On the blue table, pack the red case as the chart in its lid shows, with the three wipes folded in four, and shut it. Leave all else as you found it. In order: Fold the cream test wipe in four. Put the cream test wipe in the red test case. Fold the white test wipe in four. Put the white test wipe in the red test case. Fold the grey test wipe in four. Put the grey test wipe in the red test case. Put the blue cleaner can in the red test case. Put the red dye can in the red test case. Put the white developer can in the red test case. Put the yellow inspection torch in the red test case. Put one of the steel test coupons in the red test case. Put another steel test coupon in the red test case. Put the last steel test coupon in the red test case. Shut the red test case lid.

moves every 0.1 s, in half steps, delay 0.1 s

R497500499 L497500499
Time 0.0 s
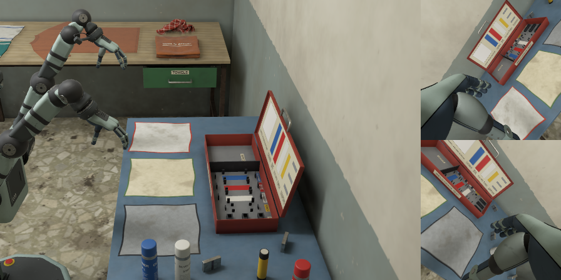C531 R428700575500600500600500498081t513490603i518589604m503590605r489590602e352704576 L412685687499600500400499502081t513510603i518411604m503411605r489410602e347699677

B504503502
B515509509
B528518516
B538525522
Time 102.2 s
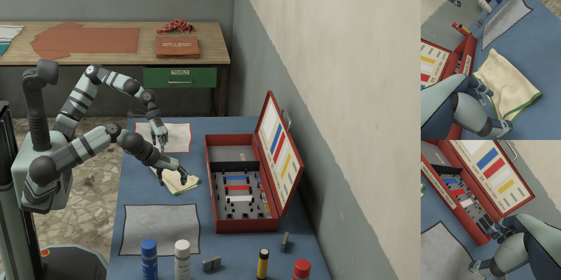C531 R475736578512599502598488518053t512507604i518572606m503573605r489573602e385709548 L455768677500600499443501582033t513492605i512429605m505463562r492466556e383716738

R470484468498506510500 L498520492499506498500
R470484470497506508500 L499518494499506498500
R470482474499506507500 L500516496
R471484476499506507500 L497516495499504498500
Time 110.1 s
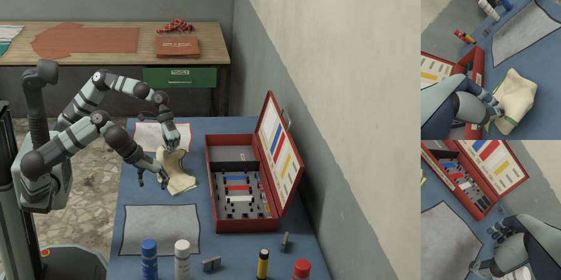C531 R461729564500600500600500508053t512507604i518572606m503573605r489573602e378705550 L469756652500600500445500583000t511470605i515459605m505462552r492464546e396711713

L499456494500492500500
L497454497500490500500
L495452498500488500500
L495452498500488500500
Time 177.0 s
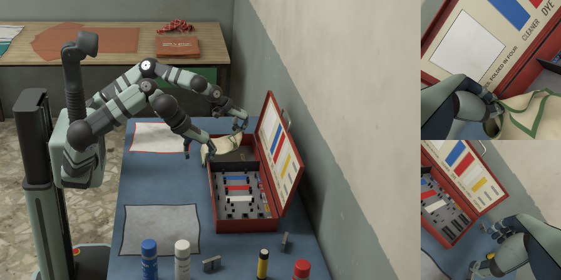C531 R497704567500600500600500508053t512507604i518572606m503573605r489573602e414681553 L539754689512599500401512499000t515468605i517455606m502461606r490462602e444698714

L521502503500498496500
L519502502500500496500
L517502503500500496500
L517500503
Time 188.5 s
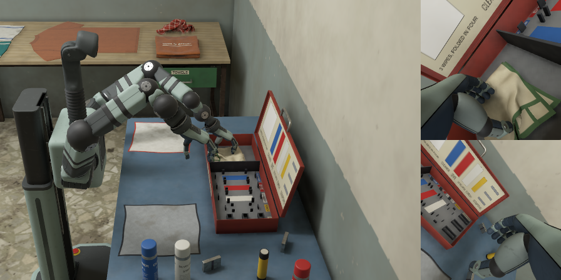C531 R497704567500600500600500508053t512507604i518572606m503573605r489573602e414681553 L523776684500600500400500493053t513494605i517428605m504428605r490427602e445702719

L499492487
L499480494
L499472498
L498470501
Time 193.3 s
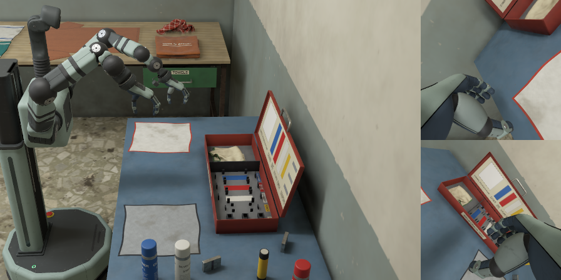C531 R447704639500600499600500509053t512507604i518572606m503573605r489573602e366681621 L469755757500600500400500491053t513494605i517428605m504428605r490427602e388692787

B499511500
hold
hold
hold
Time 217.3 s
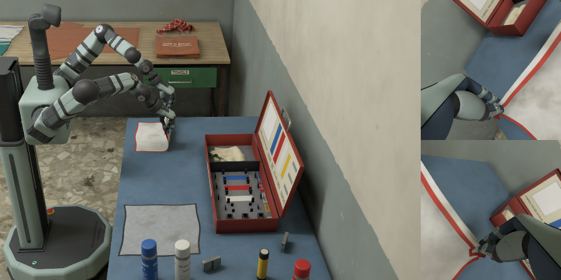C531 R462758700500600500598500520000t514534605i518541605m502540605r489538602e395691644 L458759752500600500400500508000t514466605i517455606m504459605r490462602e383691797

R479514498 L482516499
R479516498501500502500 L478518499
R477518498 L476518500501500502500
R474518497e503510488 L475518498
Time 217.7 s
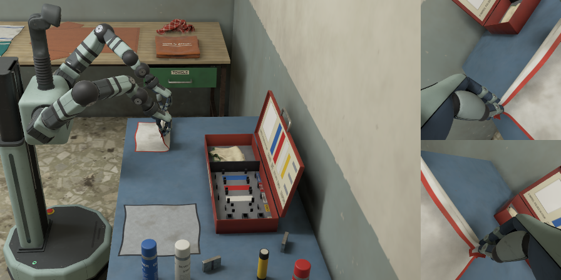C531 R458762699499600500598501520000t514534605i518541605m502541605r489538602e395692642 L454763752500600500400500508000t514466605i517455606m504459605r490462602e382691799

R474518497501500502500 L475518498
R473518499 L475516498499500503500
R473518499499500503500 L473518499e504508509
R472518497499500503500 L471520498501500502500e504510509
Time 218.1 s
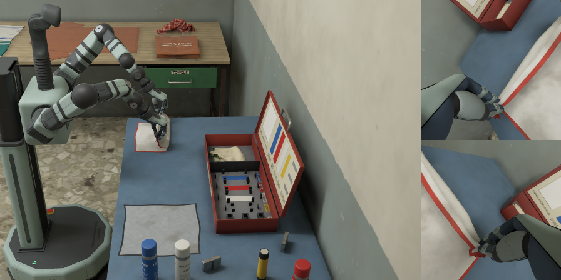C531 R453766699498600501598502520000t514534605i518541605m502541605r489538602e395693640 L449767751499600500400499508000t514466605i517455606m504459605r490462602e382692800

R472518497 L473518499501500502500e503506505
R472518497 L472518497
R472518497 L472518497
R474518497 L475518498
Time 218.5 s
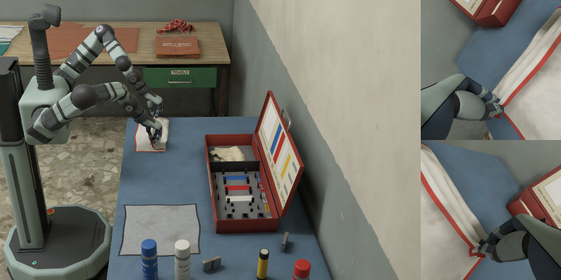C531 R447770698497600500598503520000t514534605i518541605m502541605r489538602e395694639 L443771751497600500400497508000t514466605i517455606m504459605r490462602e382693802

R477516498 L478518499
R477514498 L478516499
R478514499 L478514499
R479512498 L478514499
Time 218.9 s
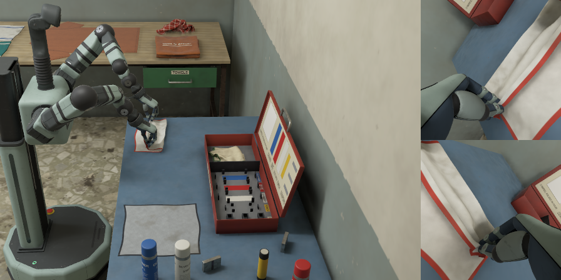C531 R442774698497600500598503520000t514534605i518541605m502541605r489538602e395694638 L438775750497600500400497508000t514466605i517455606m504459605r490462602e382693802

R481512498 L482512499
R484510499 L485510500
R491506500 L489506501
R496502500
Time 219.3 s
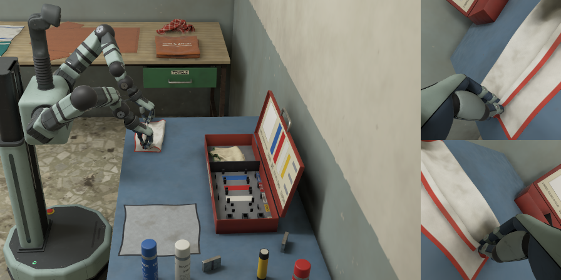C531 R438777698497600500598503520000t514534605i518541605m502540605r489538602e395694638 L434778750497600500400497508000t514466605i517455606m504459605r490462602e382693803

hold
hold
hold
hold
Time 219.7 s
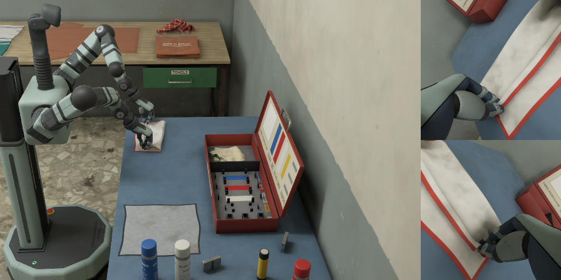C531 R438778698497600500598503520000t514534605i518541605m502540605r489538602e395694638 L434779750497600500400497508000t514466605i517455606m504459605r490462602e382693803

hold
hold
Rt502521490i498487494m502496498r500503500 Lt501476489i499514494m500503498r499497501
Rt500505497i499502499m501507500r500509500 Lt500494496i500499499m499492500r499489501
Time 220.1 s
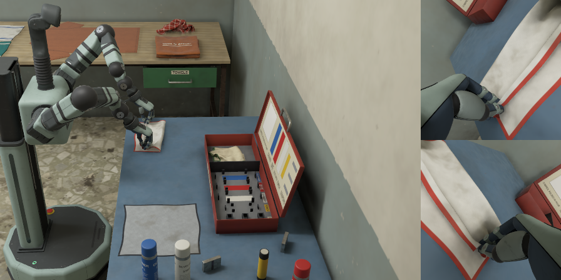C531 R438778698497600500598503520000t514534605i518541605m502541605r489538602e395694638 L434779750497600500400497508000t514466605i517455606m504459605r490462602e382693803

Rt499487500i500517501m501519501r499520500 Lt499513499i501486499m499486500r499480502
Rt499481500i500520500r500520501 Lt498519500i502483500m500483501r499481500
Rt500479500i500520499m501515500r500517500 Lt498522500i502483499m500485501r501487499
Rt500488500i500510499m500509499 Lt499512500i501491500m500489501r501492499
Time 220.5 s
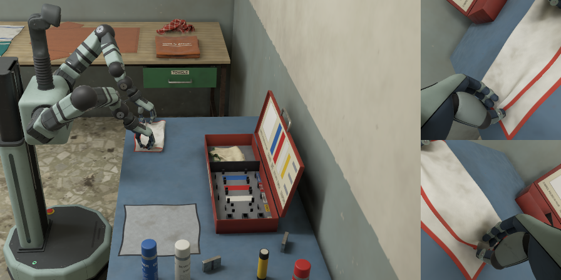C531 R438778698497600500598503520022t512522605i518557606m503557606r489557603e395694638 L434779750497600500400497508022t513477605i517442606m503444605r488443603e382693803

Rt500496500m500505500 Lm500494500r501495500
Li500501500m500498500
Li500501500r500498500
Lt500499500
R496498500 L497498499
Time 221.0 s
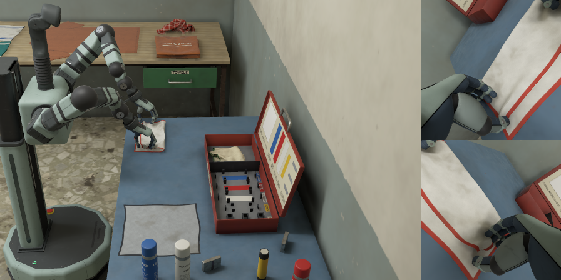C531 R438778698497600500598503520036t512515604i518564605m503564606r489564602e395694638 L434779750497600500400497508036t512485604i518437606m503437605r490436602e382693803

L495498498
R493498499 L493500499
R493498499 L492500502
R493498499 L492498502
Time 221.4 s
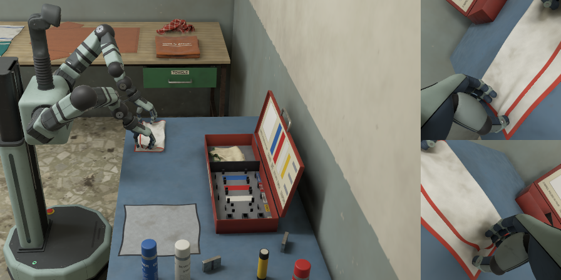C531 R437778697497600500598503520036t512515604i518564605m503564606r489564602e395694638 L433779750497600500400497508035t512484604i518437606m503437605r490436602e382693802

R493500499 L494498501
R493500499 L493498499
R493498499 L491498500
R491498500
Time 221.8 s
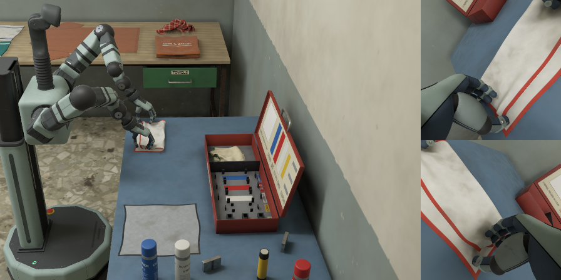C531 R436778697497600500598503520036t512515604i518564605m503564606r489564602e394694638 L432779750497600500400497508035t512484604i518437606m503437605r490436602e382693803

R491498500 L494498501
R493498499 L492498502
R493500499501500502500 L492498502
hold
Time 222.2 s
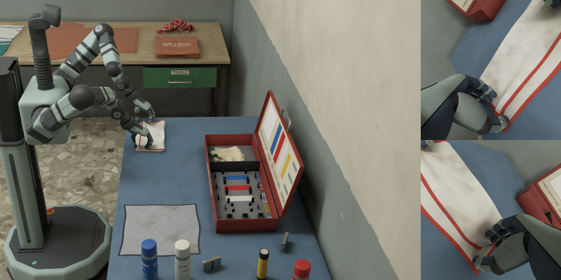C531 R435777697497600500598503520036t512515604i518564605m503564606r489564602e394693637 L430778751497600500400497508035t512484604i518437606m503437605r490436602e381692803

R496498500 L497500499
R497492499 L497494499
R497484499 L497484499
R498478501 L497476499
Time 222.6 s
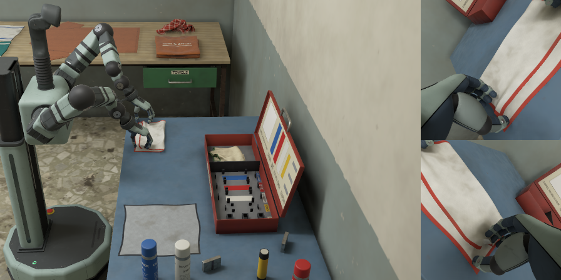C531 R434777697496600500598504520036t512515604i518564605m503564606r489564602e393693637 L430778750497600500400497508035t512484604i518437606m503437605r490436602e381692803

R498476501 L496476500
R497476499 L498476501
R500476500 L498476501
R500476500e494498496 L498476501
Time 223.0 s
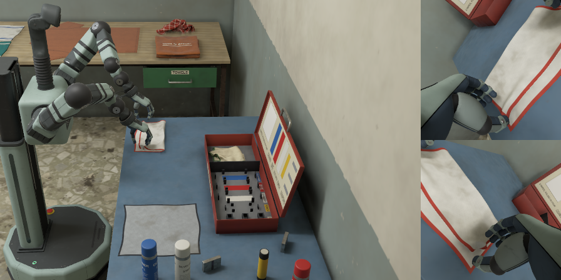C531 R434771697496600500598503520036t512515604i518564605m503564606r489564602e391691636 L430772750497600500400497508035t512484604i518437606m503437605r490436602e378690804

R498476501e494498496 L498478501
R497482499e495496498 L497484499
Re500498500 L497492499
hold
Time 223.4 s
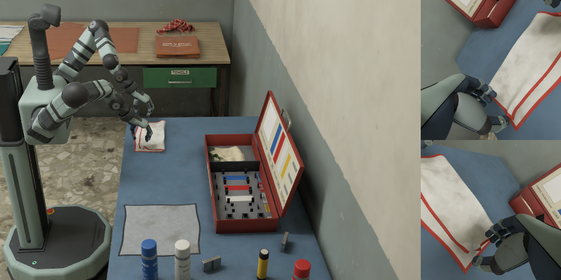C531 R434767697496600501598503520036t512515604i518564605m503564606r489564602e389690635 L430769750497600500400497508035t512484604i518437606m503437605r490436602e376688804

R498500501
hold
R497494499t500497500i500503500m500503500r500504500 L500496500500504500500t500504500i500496500m500496500r500497500
R497488495499500498500t500493500i500506500m500507500r500507500 L503494501500512500500t500506500i500494500m500494500r500495500
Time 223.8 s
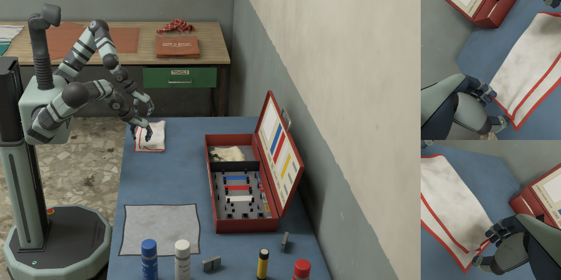C531 R434767697496600500598504520036t512515604i518564605m503564606r489564602e389690635 L430769750497600500400497508035t512484604i518437606m503437605r490436602e376688804

R500484491t500492500i500508500m500508500r500508500 L503494503499518498500r500495500
R500482491 L503494501499520498500
R501480488499502498500 L503492503500522500500e497520528
R500480487 L505492502500524500500
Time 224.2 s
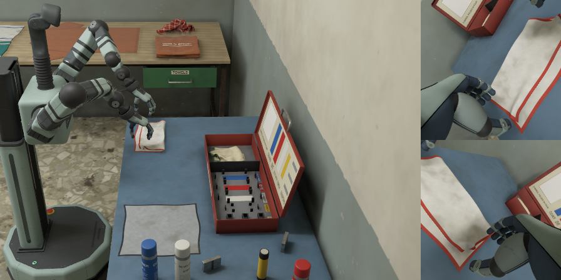C531 R435764695497600500598503520051t512508605i518571605m503571606r489572602e387689633 L431767751498600500402498522046t512490604i518431606m503431605r489431602e375690808

R500478485499502498500 L505494502499526498500
R501476484 L504494500499526498500
R502474481 L504494500499528498500
R502472479499502498500 L507496501499530498500
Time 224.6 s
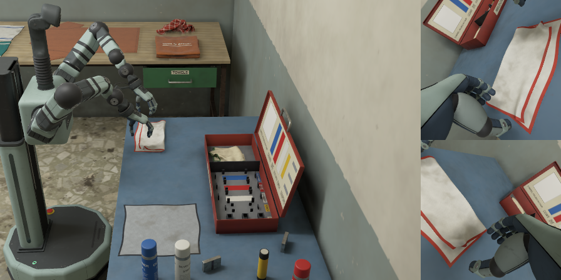C531 R435759692498600500598502519052t512507605i518572605m503572606r489572602e384688631 L433766751499600500409499541047t512490604i518431606m503431605r489431602e373694814

R501474478 L507498501499530498500
R502472477501502497500 L507498501500530500500
R503470474501502497500 L507498501500532500500
R503468472499502498500 L507498501499532498500
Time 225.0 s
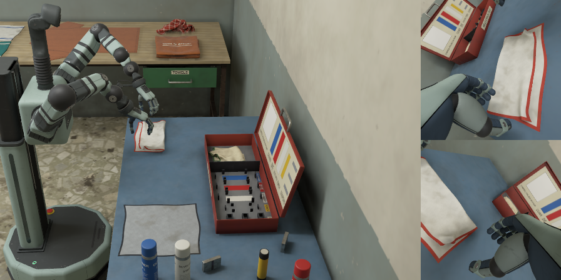C531 R436753687500600500599500517052t512507605i518572605m503572606r489572602e380688627 L435766751499600500421499561047t512490604i518431606m503431605r489431602e373697818

R504468470 L509500500499534498500
R504466470500502500500 L509504500499534498500
R505466467 L511506499500532500500
R505466463500504500500 L511506499500532500500
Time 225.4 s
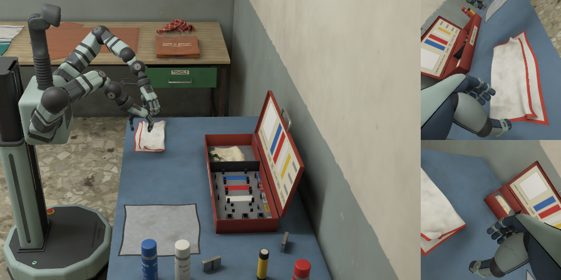C531 R437746680500600500599500516052t512507605i518572605m503572606r489572602e375689622 L437766751500600499439501580047t512490604i518431606m503431605r489431602e374700820

R507464462 L511506499499534498500
R507466462 L509508500499534498500
R507466462499502498500e490508487 L508510498500532500500
R504466461e492508488 L506510499500532500500
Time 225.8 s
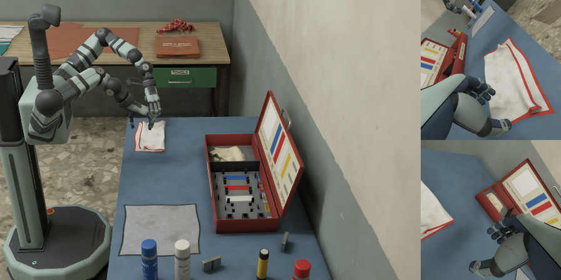C531 R439739671500600500599500514052t512507605i518572605m503572606r489572602e371690619 L440768751500600499462501592047t512490604i518431606m503431605r489431602e378702818

R505466463500502500500 L504510500500530500500
R505468463500504500500 L500512500500526500500
R507472464 L500512500500520500500
R506472464498502501500 L499512498500512500500
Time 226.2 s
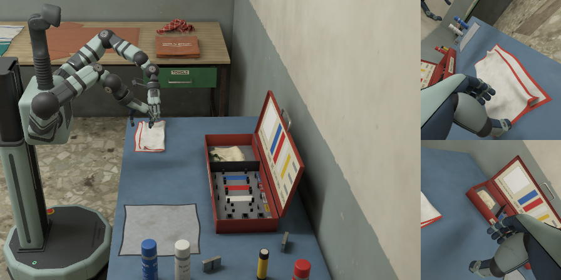C531 R441732663500600500599500512052t512507605i518572605m503572606r489572602e368691616 L441771751500600499483501598047t512490604i518431606m503431605r489431602e382704815

R506474466498502501500 L497516499500506500500
R507476468499502498500 L498518501500504500500e510516502
R507478468499504498500 L498518501500504500500
R505478469 L498518501500506500500
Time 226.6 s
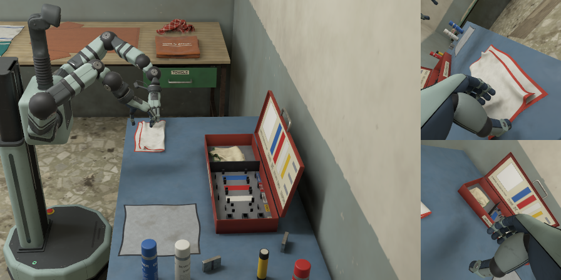C531 R443726655500600500599500510052t512507605i518572605m503572606r489572602e366691616 L441775751500600499488501599047t512490604i518431606m503431605r489431602e384706814

R504480471 L497516499499506498500
R503482474500502500500 L497516499
R503486483 L498512501500502500500
R501494493
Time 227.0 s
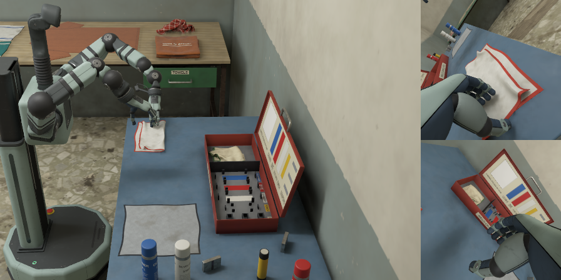C531 R444722649500600500600500508052t512507605i518572605m503572606r489572602e365690616 L441779751500600499491501600047t512490604i518431606m503431605r489431602e386707814

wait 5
R496498502 L497498499
hold
hold
L498498501
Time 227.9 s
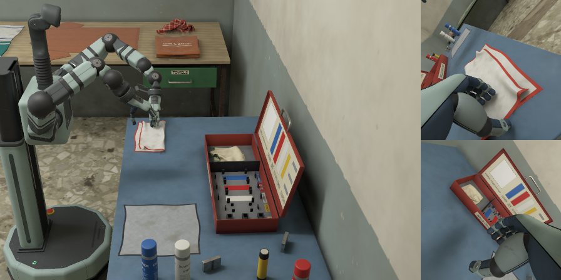C531 R444722648500600500600500508052t512507605i518572605m503572606r489572602e365690616 L441779750500600499492501600047t512490604i518431606m503431605r489431602e386708814

hold
L498500501
L498502501
L498504501
hold
L498502501
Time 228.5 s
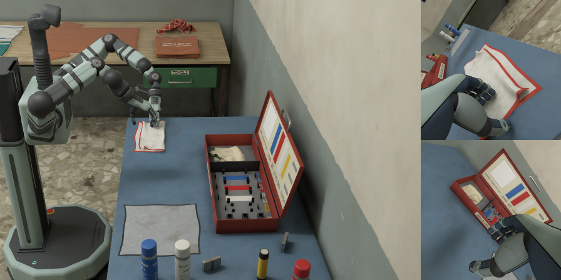C531 R444722648500600500600500508052t512507605i518572605m503572606r489572602e365690616 L441779750500600499492501600047t512490604i518431606m503431605r489431602e386708814

L498502501
L498502501
L498502501
hold
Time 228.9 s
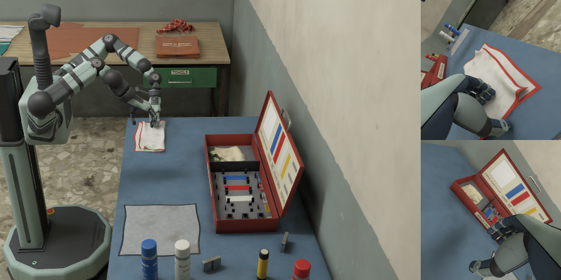C531 R444722648500600500600500508052t512507605i518572605m503572606r489572602e365690616 L441780750500600499492501600047t512490604i518431606m503431605r489431602e386708814

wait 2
L496500502
L496502502498500501500
hold
L498502501
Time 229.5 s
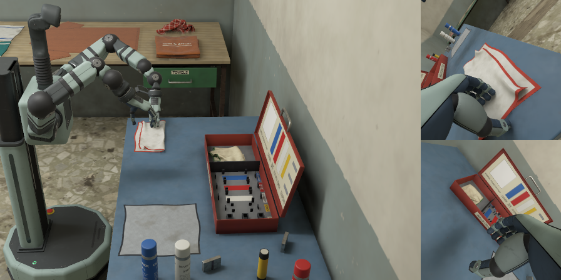C531 R444722648500600500600500508052t512507605i518572605m503572606r489572602e365690616 L441780750500600498492502600047t512490604i518431606m503431605r489431602e386708814

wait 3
Lt500497500i500502500m500502500r500502500
Lt500494500i500505500m500505500r500505500
hold
Li500505500m500505500r500505500
Lt500495500i500506500m500505500r500505500
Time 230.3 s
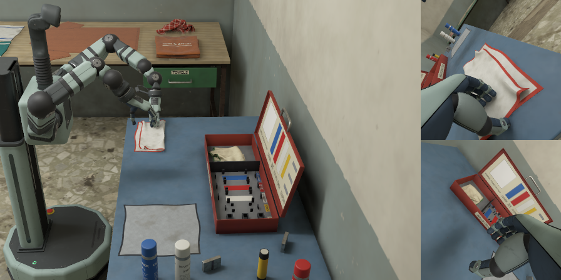C531 R444722648500600500600500508052t512507605i518572605m503572606r489572602e365690616 L441780751500600498492502600040t512488604i518435606m503435605r490435602e386708814

Lm500505500r500505500
Lt500496500i500506500m500505500r500505500
Lt500496500i500506500m500505500r500505500
L498502501t500495500i500506500m500505500r500506500
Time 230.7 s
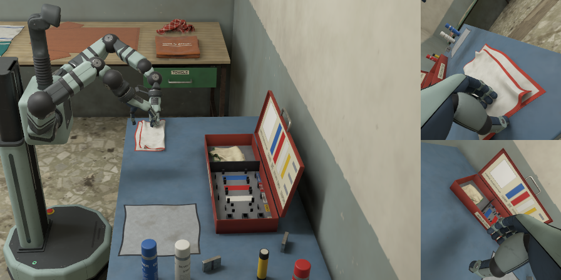C531 R444722648500600500600500508052t512507605i518572605m503572606r489572602e365690616 L441780750500600498492502600032t512485604i518440606m503441605r490441602e386708814

Li500507500m500505500r500506500
Lt500495500i500507500m500505500r500506500
Lt500495500i500507499m500505500r500506500
Lt500495500i500508499m500505500r500506500
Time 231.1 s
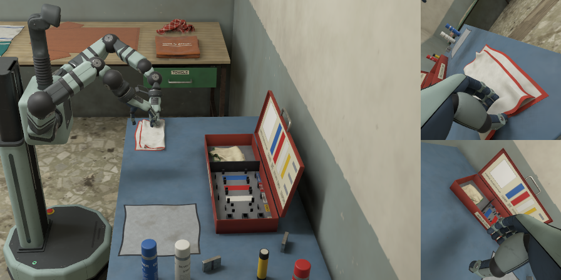C531 R444722648500600500600500508052t512507605i518572605m503572606r489572602e365690616 L441780750500600498492502600021t512480605i518446606m503446605r490448602e386708814

Lt500494500i500507499m500505500r500506500
Lt500494500i500505500m500505500r500506500
R498500501 L498502501t500493500i500505500m500505500r500506500
Lt500493500i500505500m500506500r500506499
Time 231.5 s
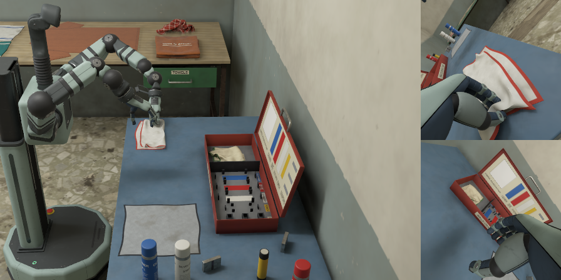C531 R444722648500600500600500508052t512507605i518572605m503572606r489572602e365690616 L441780750500600498492502600011t512476605i518453606m503452606r489455603e386708814

Lt501492499i500506499m500506499r500506499
L498502501t501491499i500507498m500506499
Lt501492499m500506499
Lt501497499i500501500m500502500
